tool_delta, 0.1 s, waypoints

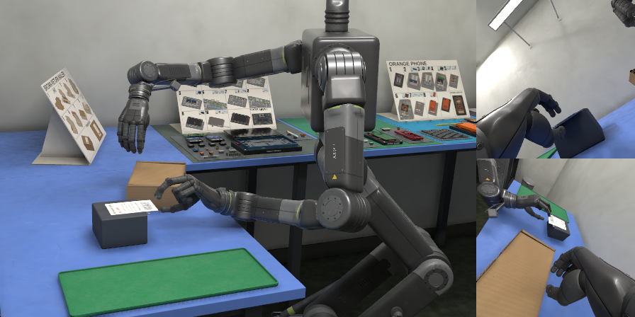R -264 482 1753, 0 100 -1, -8 -1 -100, 24, tips 15 27 124, 21 66 125, 4 66 125, -12 67 122, -28 69 109. L -164 542 1473, -87 34 -37, 31 94 14, 26, tips 15 -27 124, 23 -67 126, 6 -68 125, -10 -41 66, -21 -39 60. Base. Camera 623, 1 28 96, 100 -4 0

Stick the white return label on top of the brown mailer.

R500500500500499500499t499501501i500500500m500500500r500500500l500500500 L500493527500500500501t500501500i500500500m500500500r500500500l500500500 B500500500
